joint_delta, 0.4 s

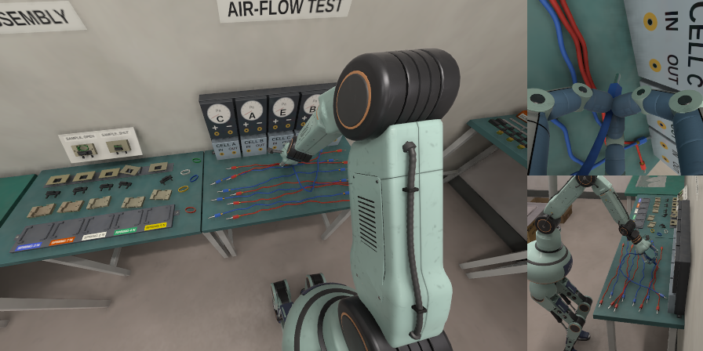R joints -1 30 114 27 -11 19, 578 -11 79, 61 -7 -79, 53 -71 47, 3, tips 0 -11 133, 5 2 131, -10 6 134. Torso joints 254. Base. Head -10 54. Camera 46 197 693, 58 -10 -81, -17 -98 0

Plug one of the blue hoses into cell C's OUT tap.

R502484473542641335497t500506495i494497496m509495494 B500500500 E499499
